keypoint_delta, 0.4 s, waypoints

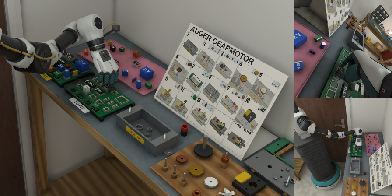R -76 1003 1481, -4 100 2, 63 4 -77, 8, tips 15 30 124, 16 62 125, 7 44 70, -10 40 63, -22 40 56. Base. Camera 1039, 4 58 81, 100 -6 0

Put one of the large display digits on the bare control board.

R500494501496499504504500495t500495500i500505500m500500500r500500500l500499501 B500500500
